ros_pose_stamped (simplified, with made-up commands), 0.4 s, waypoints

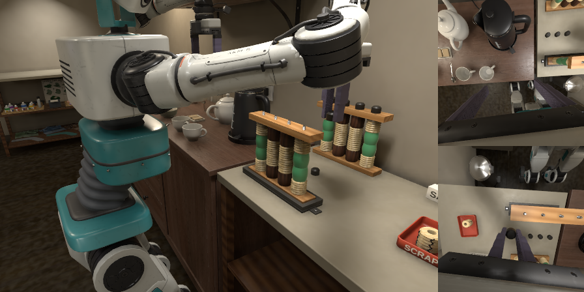R 456 -352 246, 0 0 -100, 16 99 0, 26. L 400 141 314, 0 0 -100, 0 -100 0, 128. Base. Camera -153 -771 443, 51 78 -37, 83 -56 -2
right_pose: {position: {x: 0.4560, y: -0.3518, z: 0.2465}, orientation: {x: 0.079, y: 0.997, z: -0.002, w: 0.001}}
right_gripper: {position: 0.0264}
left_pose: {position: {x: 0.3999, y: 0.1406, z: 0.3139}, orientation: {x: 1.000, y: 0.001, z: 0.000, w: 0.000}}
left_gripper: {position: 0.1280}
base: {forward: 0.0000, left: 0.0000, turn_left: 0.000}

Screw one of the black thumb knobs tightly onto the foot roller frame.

right_pose: {position: {x: 0.4109, y: -0.3139, z: 0.2457}, orientation: {x: -0.071, y: 0.997, z: 0.002, w: 0.000}}
right_gripper: {position: 0.0004}
left_pose: {position: {x: 0.3996, y: 0.1406, z: 0.3138}, orientation: {x: 1.000, y: 0.001, z: 0.000, w: 0.000}}
base: {forward: -0.0002, left: 0.0000, turn_left: 0.000}
